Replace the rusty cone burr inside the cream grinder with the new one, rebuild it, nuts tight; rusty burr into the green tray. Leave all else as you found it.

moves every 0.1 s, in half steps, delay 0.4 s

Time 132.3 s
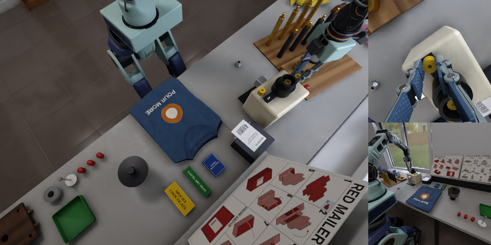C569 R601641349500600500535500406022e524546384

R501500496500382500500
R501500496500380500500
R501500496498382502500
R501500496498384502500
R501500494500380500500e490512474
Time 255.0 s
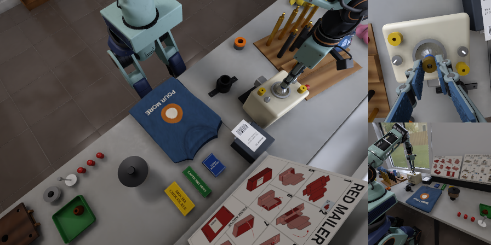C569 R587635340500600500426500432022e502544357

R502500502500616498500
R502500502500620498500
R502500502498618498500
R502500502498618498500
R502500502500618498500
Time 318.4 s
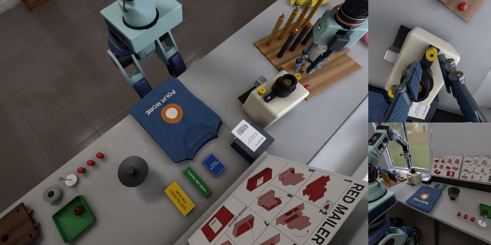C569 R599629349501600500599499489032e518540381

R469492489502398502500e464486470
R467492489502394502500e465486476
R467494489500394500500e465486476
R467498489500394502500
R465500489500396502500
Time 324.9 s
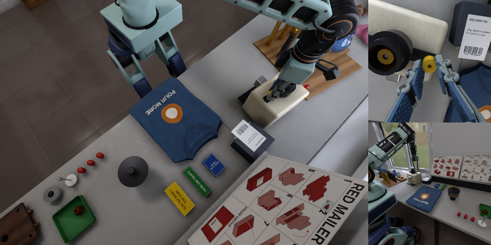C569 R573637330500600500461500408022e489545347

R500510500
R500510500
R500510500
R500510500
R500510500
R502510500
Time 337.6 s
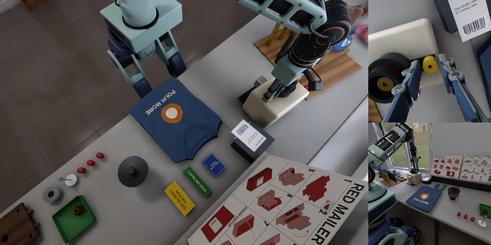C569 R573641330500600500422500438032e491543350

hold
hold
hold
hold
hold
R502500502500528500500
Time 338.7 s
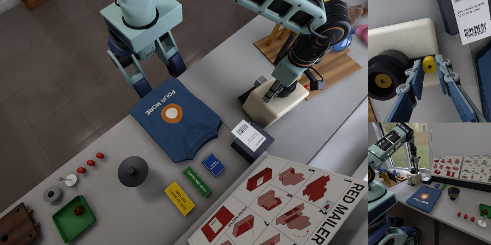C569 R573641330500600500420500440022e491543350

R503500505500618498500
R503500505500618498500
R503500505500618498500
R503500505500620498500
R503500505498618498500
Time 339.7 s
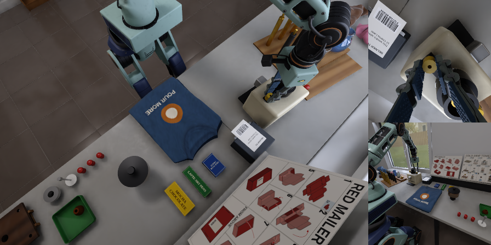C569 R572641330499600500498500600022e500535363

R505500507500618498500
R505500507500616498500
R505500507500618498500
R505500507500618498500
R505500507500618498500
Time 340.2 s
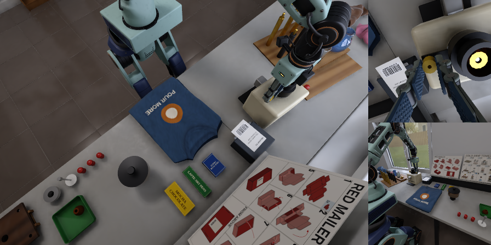C569 R572641330500600500589500545022e504533369

R505500509500616498500
R505500509500592498510
R505500509500544498500
R501500506500512500500
R498500498
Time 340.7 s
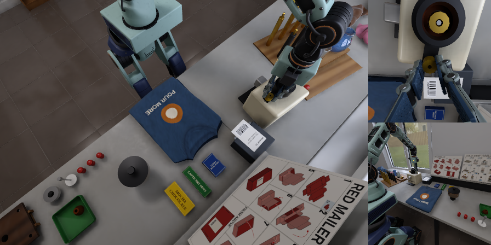C569 R572641329500600500580500440022e509532377

R498502498500472500500
R498502498500426500500
R498500498500394500500
R500498498500382500500e476498470
R500498500500380500500
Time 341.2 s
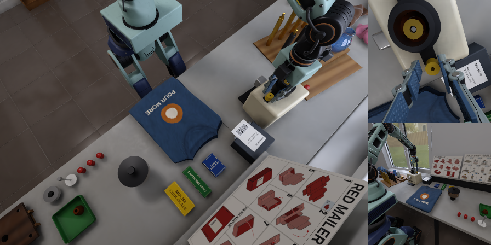C569 R573641330500600500548500412032e511532380

R500500500500382500500
R500502500500380500500
R500500498500384502500
R500500500500384502500
R500500502502380500500
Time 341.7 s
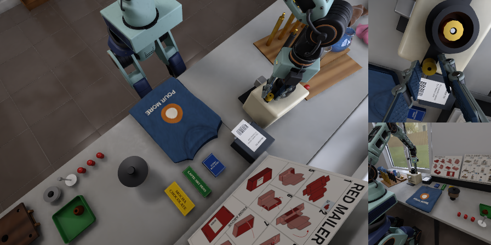C569 R573641330500600500599500486032e506532374

R492502511502382502500
R485502516501378504500e478506472
R495498503500380500500e476508470
R501502496500380502500
R500500498500380502500
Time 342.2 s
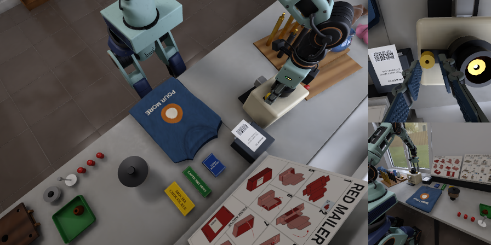C569 R575641328501600499557500582032e502534367

R502498500500380500500
R498500498500380500500
R498502498500382502500
R500502500500382502500e484522471
R500500500500382502500
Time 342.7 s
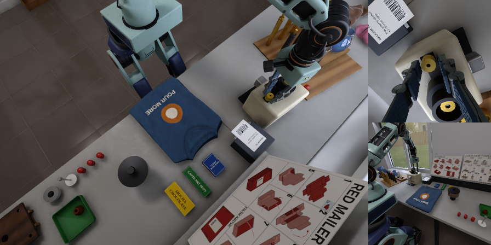C569 R573641330500600500451500587032e497536360

R500500498500384502500
R500500500502382502500
R500502500502408500500
R500500498500456500500
R500500500500490500500
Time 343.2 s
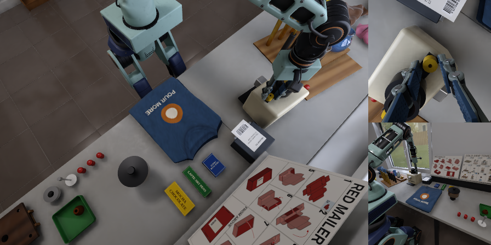C569 R573641330500600500400500492032e493541353

R500500502500500500500
hold
R500500500
R500500500500500500478
hold
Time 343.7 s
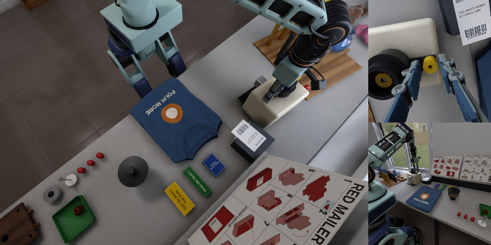C569 R573641330500600500425500434032e491544349

R500500500
hold
hold
hold
R502500500500522500500
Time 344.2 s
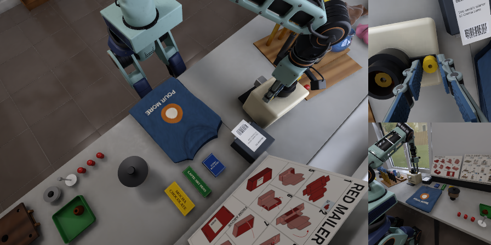C569 R573641330500600500425500434025e491544349

R502500502500564498500
R502500502500592498500
R502500502500600498500e510486516
R502500502500602498500
R502500502500600498500
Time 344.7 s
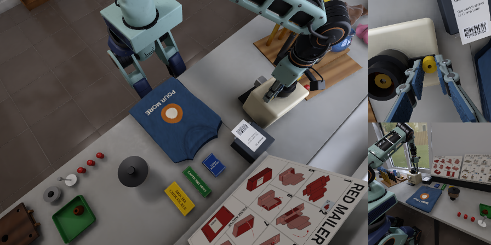C569 R573641330500600500420500440022e491544350

R502500502500602498500
R504500503500600498500
R504500503500602498500
R503500505500600498500
R503500505498600498500
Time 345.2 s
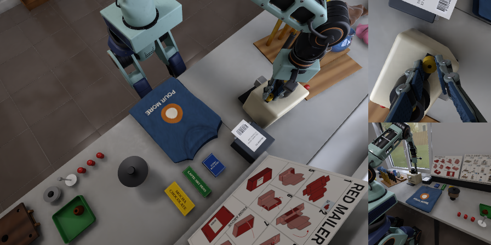C569 R573641330500600500404500527022e494539355

R503500505498604498500
R503500505500604498500
R503500505500600498500e509490518
R503500505498600498500
R503500507498600498500
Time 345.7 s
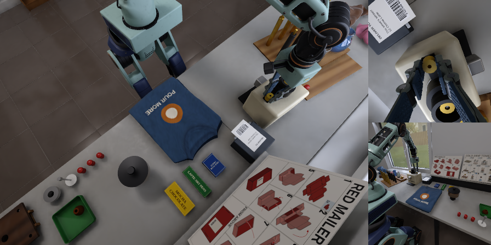C569 R573641330499600500466500594022e498536361

R503500507500600498500
R503500507500602498500
R505500507500590500500
R505500507500564500500
R505500507500550498500
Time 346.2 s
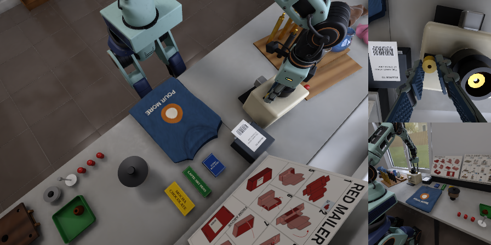C569 R572641330500600500558500582022e502534366

R505500507500544498500
R505500507500544498500
R505500507500544498500
R505500507500544498500
R505500507502546498500
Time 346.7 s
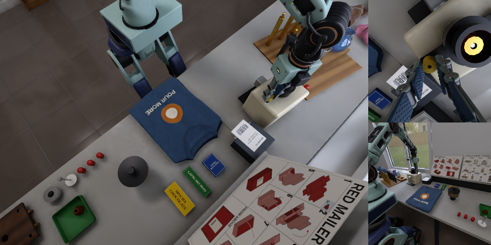C569 R572641329500600500598500522022e505532371

R505500507502544498500
R505500509500544498500
R505500509500544498500
R505500509502546498500
R505500509502546498500
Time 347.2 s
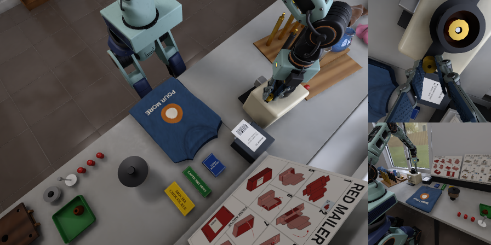C569 R572641329500600500598500479022e507532374

R505500509502546498500
R505500509502538498500
R505500509502528498500
R505500509502520498500
R500500500500496500500
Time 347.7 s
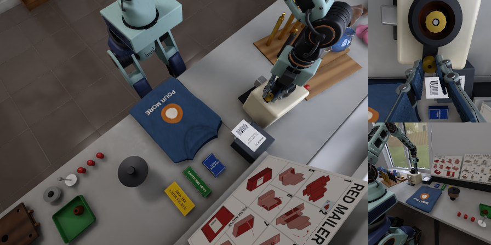C569 R572641329500600499581500441022e509532377

hold
hold
hold
hold
R500500502500496500510
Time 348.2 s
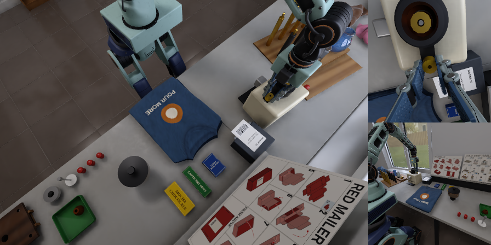C569 R572641329500600499567500426022e510532378

hold
R500500500
hold
R500496500
R500476500
R491458495498502500500
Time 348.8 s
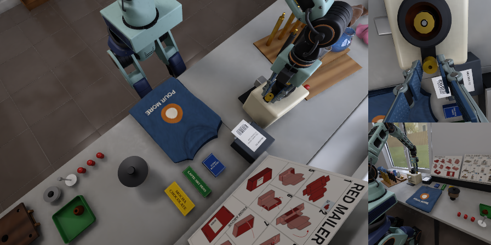C569 R572641330500600499569500428032e510532378

R461460480494506501500
R431476463491508505540
R412496452489510506540
R408510452489510506540
R405516449489510506540
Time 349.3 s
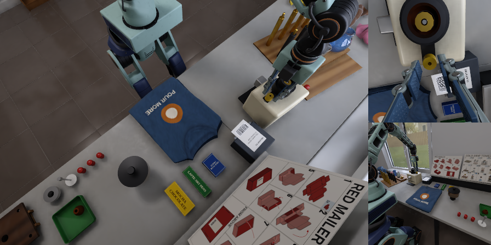C569 R572636329500600499569499428032e508530379

R403518447489512506540
R403520447489512508540
R405518449488510510540
R403518449490510511540
R404518451490512511529
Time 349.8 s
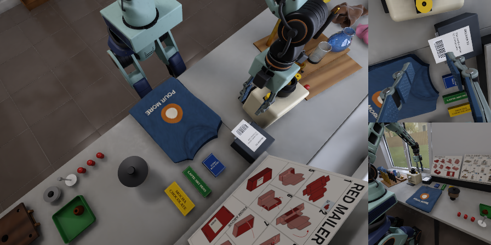C569 R550635317495599489563495422066e500523381

R403518449490512513500
R408516452492510513500
R404516451492512513500
R403516449492512513500
R407516449494512513500e495518467
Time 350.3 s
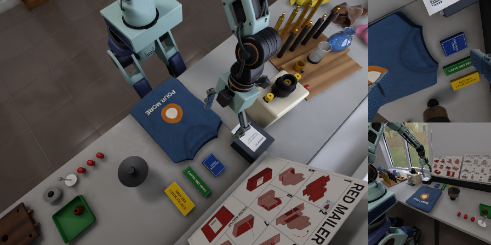C569 R523640303485597481555492417136e497522378

R405514449494512513500e494522463
R405512449496510514500e497524465
R402512451496510514500
R406512451496512514500
R410510452496512514500
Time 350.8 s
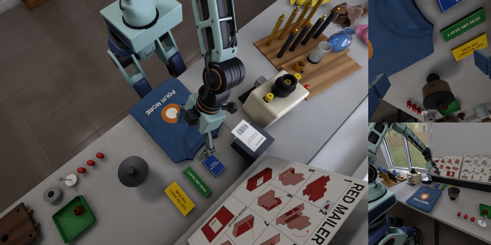C569 R497645289472593477546492412138e496525371

R427508462498508512500
R449506474499506508500
R474502486
hold
hold
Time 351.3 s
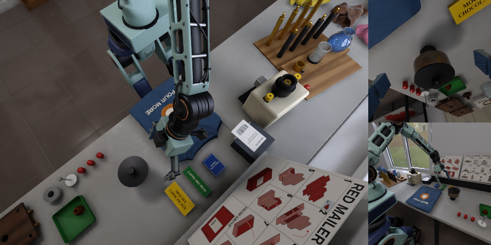C569 R471648275458588478537494407138e495533361

hold
hold
R481524495496500514500
R461548488492502527500
R454564485493502533500
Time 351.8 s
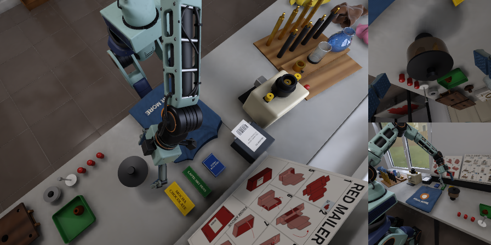C569 R464649271455587479535495406138e494536357

R452564485493502533500
R454560485493502531500
R457556487496502528500
R469540491497500522500
R480526497496500514500
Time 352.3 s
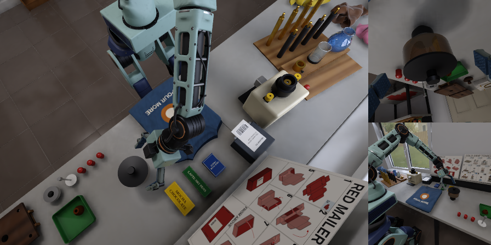C569 R458657270442578476535497406138e503548355

R492514499
R498508498500500502500
hold
hold
R500500500500498500460
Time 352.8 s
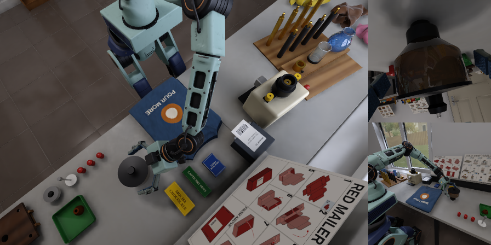C569 R448670267426562474533501406138e512570351

R500500500500498500460
R500500500500500500460
R500500500500500500462
hold
hold
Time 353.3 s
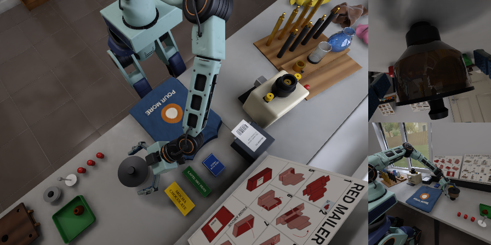C569 R447671266425561474533501406137e512571351

hold
hold
hold
hold
R500498500
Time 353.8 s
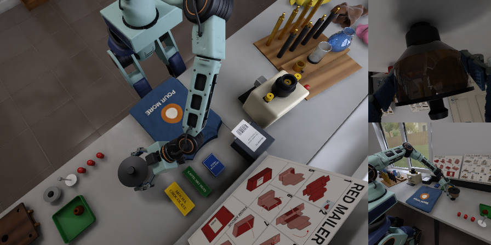C569 R448671266425561474534501406102e512571351

R504492503
R519470511500496500500
R537446520498490500500
R560434531498486500500e527432559
R573434538500482500500
R581436541502482500500
R582440543502482502500
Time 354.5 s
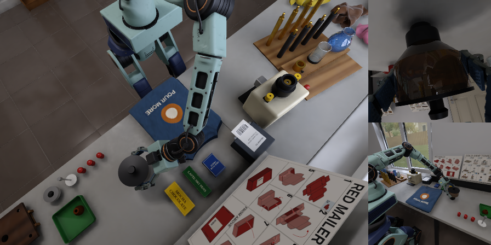C569 R449668267426561473535501406102e513569353

R586442544500480502500
R586442544500480500500
R584446543500482500500
R584448543500482502500
R588450546500482502500
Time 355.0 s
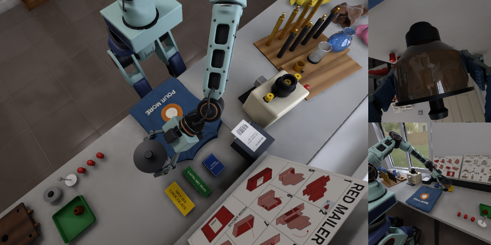C569 R468651277432561460550500414102e521551372

R590452546500482500500
R586454546500482500500
R588456544500480500500e484466554
R594456547500480502500e482468550
R590460546500482502500e487476545
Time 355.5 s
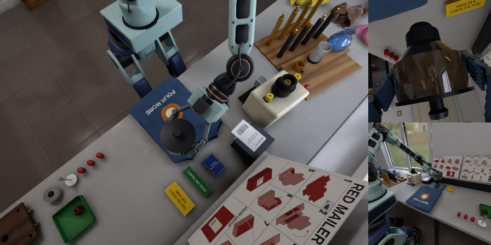C569 R493636290441561448566500425102e522538394

R592462547500480500500e487480545
R592464547500480500500
R596464549500480500500
R596468549500482500500
R598472549500480500500
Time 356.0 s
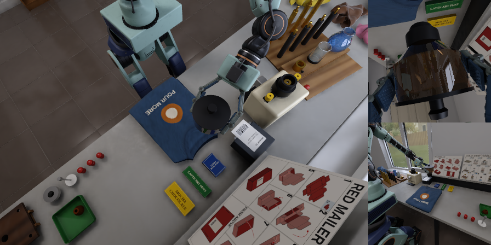C569 R517625303451561438579500438102e518529409

R596476549500480500500
R596478549500480500500
R599482552500480500500
R597490551500480500500
R599494552500478500500
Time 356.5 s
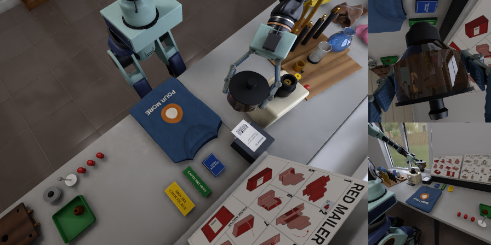C569 R543616316464561430589501454102e516527419

R594502549500480500500
R590508546500482498500
R575512538498484498500
R556512529500486500500
R530506515500492500500
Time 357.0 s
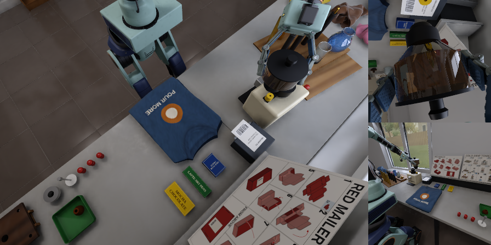C569 R570612330477561424596501472102e518530425

hold
hold
hold
hold
hold
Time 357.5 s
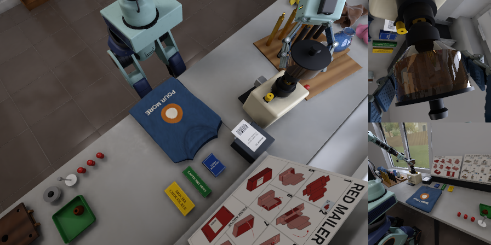C569 R587615339487561422599501484102e523536427

hold
R500502500
R499504496
R497506493
R497508495
R498508498
R500508500
R500508500
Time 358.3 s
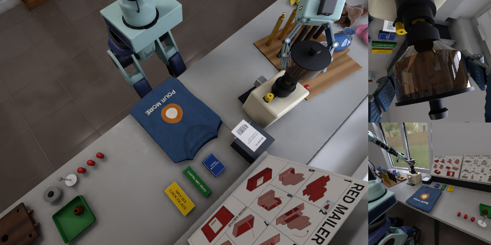C569 R587615339487561422599501484102e523536427

R500510502
R500510502
R500510500
R500510500
R500510500
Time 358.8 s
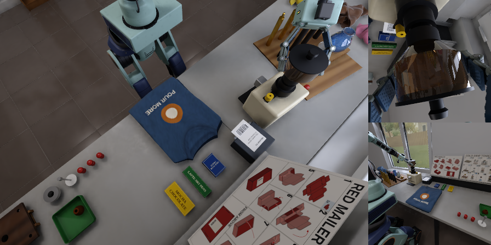C569 R586618338487561422599501484102e524537427

R500510500
R500498500
hold
hold
hold
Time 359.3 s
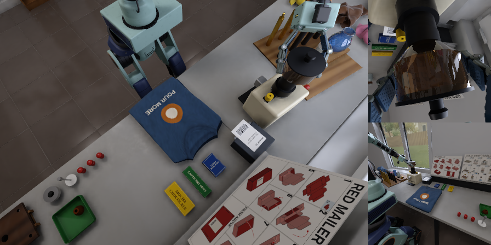C569 R587620338487561422599501484102e525538427

hold
hold
R500500500500500500536
hold
hold
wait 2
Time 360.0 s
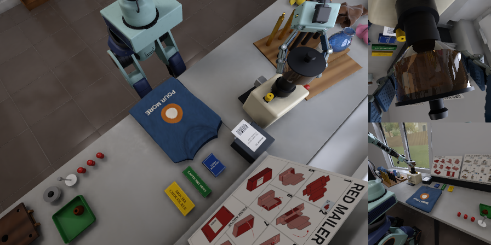C569 R587620338487561422599501484102e525538427

hold
R500492500
R498470500
R498448500
R500434500
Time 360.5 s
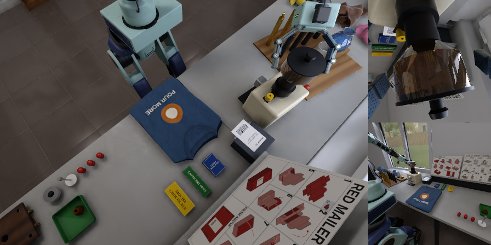C569 R587620338487561422599501484138e525538427

R500428500
R498422500
R500426512504498499500
R508444542516492498500
R512464569527488498500
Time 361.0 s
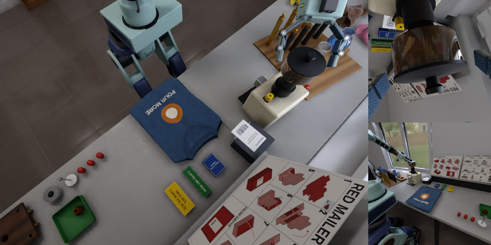C569 R586611338487561422599501485138e522534427

R515486587529486498500
R516504592529484498500
R518512592529484498500
R516510581527486498500
R512506565522490499500
